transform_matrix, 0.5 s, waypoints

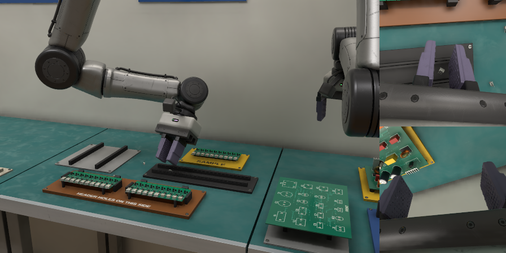R 216 -239 953, 13 -4 -99, 26 97 0, 94. L 75 154 855, -61 16 -78, 25 97 0, 22. Base. Camera -724 -172 1186, 91 31 -28, 32 -95 0
right matrix: -0.957 0.261 0.127 0.216 0.258 0.965 -0.039 -0.239 -0.133 -0.004 -0.991 0.953; gripper: 0.094
left matrix: -0.754 0.245 -0.610 0.075 0.189 0.969 0.157 0.154 0.630 0.003 -0.777 0.855; gripper: 0.022
base: 0.000 0.000 0.000

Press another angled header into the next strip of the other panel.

right matrix: -0.958 0.259 0.127 0.215 0.257 0.966 -0.035 -0.239 -0.131 -0.001 -0.991 0.953
left matrix: -0.681 0.273 -0.679 0.091 0.194 0.962 0.192 0.157 0.706 -0.001 -0.708 0.838
